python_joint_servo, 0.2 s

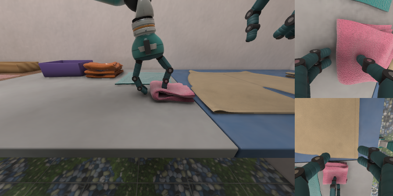R joints 112 87 -64 117 108 -97 -121, 439 -259 171, 0 0 -100, -100 0 0, 52, tips 0 -35 146, 12 34 147, -12 34 147. L joints 115 43 -84 96 -84 70 -13, 496 -22 26, 0 -20 -98, 1 -98 20, 47, tips 0 33 145, 12 -32 147, -12 -32 146. Torso joints 380. Base. Head 0 26. Camera 187 0 134, 90 0 -43, 0 -100 0
right.servo_j([1.953, 1.518, -1.113, 2.047, 1.889, -1.700, -2.114])
right.gripper.move(0.052)
right.move_thumb(0.000, -0.035, 0.146)
right.move_index(0.012, 0.034, 0.147)
right.move_middle(-0.012, 0.034, 0.147)
left.servo_j([2.009, 0.753, -1.462, 1.676, -1.469, 1.219, -0.218])
left.gripper.move(0.047)
left.move_thumb(0.000, 0.033, 0.145)
left.move_index(0.012, -0.032, 0.147)
left.move_middle(-0.012, -0.032, 0.146)
torso.move(0.380)
base.move(0.000, 0.000, 0.000)
head.move(0.002, 0.450)

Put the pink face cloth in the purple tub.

right.move_thumb(0.000, -0.036, 0.145)
right.move_index(0.012, 0.034, 0.146)
right.move_middle(-0.012, 0.034, 0.146)
left.servo_j([2.007, 0.749, -1.464, 1.672, -1.472, 1.217, -0.218])
left.gripper.move(0.048)
left.move_thumb(0.000, 0.034, 0.145)
left.move_middle(-0.012, -0.032, 0.147)
